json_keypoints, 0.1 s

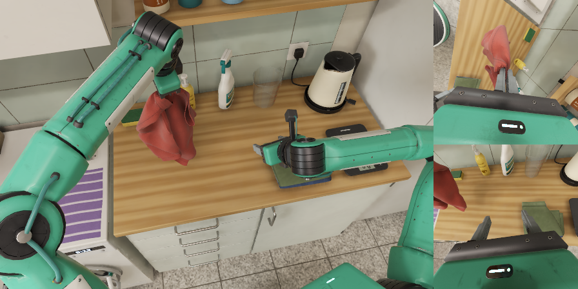R 543 -151 1163, 71 5 -71, 7 -100 0, 70. L 663 107 1343, 34 6 -94, 93 16 34, 4. Base. Camera 118 116 1871, 54 -14 -83, -28 -96 -2
{"right": {"points": [458.0, -157.1, 1247.8, 539.6, -106.2, 1163.1, 546.1, -196.0, 1163.2]}, "left": {"points": [622.3, 100.8, 1455.6, 673.9, 109.4, 1346.9, 651.7, 105.6, 1338.7]}, "base": [0.0, 0.0, 0.000]}

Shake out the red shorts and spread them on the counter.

{"right": {"points": [449.2, -126.9, 1240.4, 541.8, -71.9, 1171.0, 550.7, -161.5, 1170.3]}, "left": {"points": [625.0, 91.5, 1456.6, 672.2, 102.6, 1346.3, 653.0, 98.2, 1339.6]}}
